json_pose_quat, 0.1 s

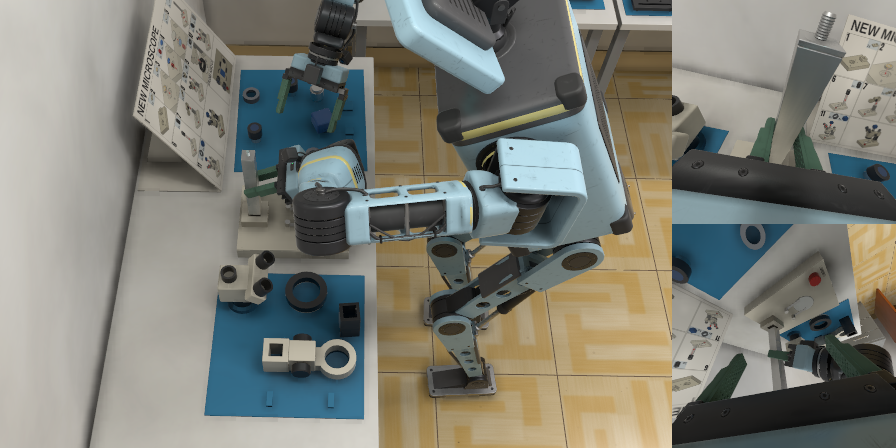R 436 -80 216, 27 58 -77, -91 43 0, 110. L 546 54 153, 91 0 -42, 0 -100 -1, 26. Base. Camera 370 1084 1585, 0 -55 -84, -100 -1 1
{"right": {"position": [0.436, -0.080, 0.216], "rotation": [0.289, -0.503, 0.793, 0.184], "gripper": 0.110}, "left": {"position": [0.546, 0.054, 0.153], "rotation": [0.001, -0.844, 0.003, -0.537], "gripper": 0.026}, "base": [0.000, 0.000, 0.000]}

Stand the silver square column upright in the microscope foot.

{"right": {"position": [0.436, -0.080, 0.217]}, "left": {"position": [0.546, 0.053, 0.145], "gripper": 0.000}}
